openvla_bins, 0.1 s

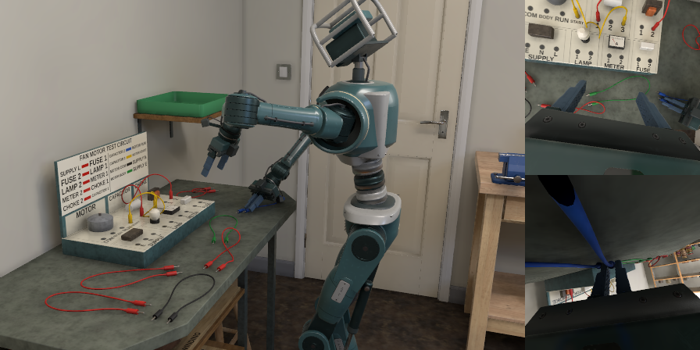R -49 123 2090, -57 66 -49, 75 18 -64, 11. L -161 -20 1808, -40 81 42, 44 -24 87, 90. Base. Camera 701, 1 -96 -27

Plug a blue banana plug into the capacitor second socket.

128 116 125 128 137 122 1 129 129 130 128 128 129 208 128 128 128
